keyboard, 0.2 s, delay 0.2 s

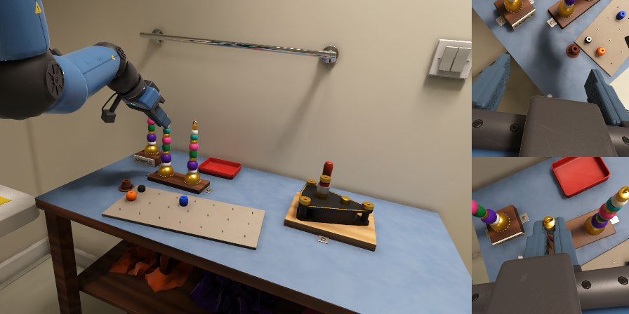R -180 218 791, 40 71 58, 83 0 -56, 13. L -390 169 759, 60 77 23, 36 0 -93, 94. Camera 399, 3 36 93, 100 -10 0

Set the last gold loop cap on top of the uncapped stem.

R> z13
